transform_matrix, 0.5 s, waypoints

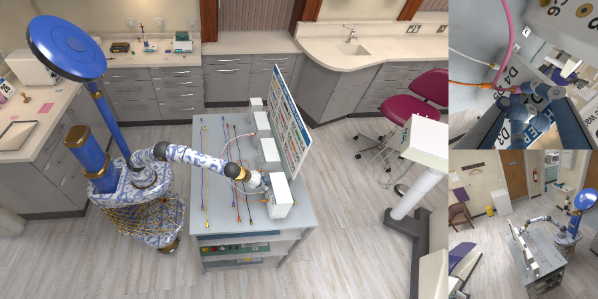R 762 -223 1014, 74 7 -67, 66 8 75, 19, tips 0 28 101, 11 -3 142, -10 -10 140. Base. Camera 489 -797 1968, 6 65 -75, 100 -7 2
matrix: -0.101 0.662 0.743 0.762 0.995 0.077 0.067 -0.223 -0.013 0.746 -0.666 1.014; gripper: 0.019; thumb: 0.000 0.028 0.101; index: 0.011 -0.003 0.142; middle: -0.010 -0.010 0.140
base: 0.000 0.000 0.000

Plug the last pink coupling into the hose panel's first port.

matrix: -0.139 0.653 0.744 0.771 0.990 0.104 0.093 -0.225 -0.017 0.750 -0.661 1.014; gripper: 0.017; index: -0.011 -0.004 0.130; middle: 0.010 -0.002 0.131
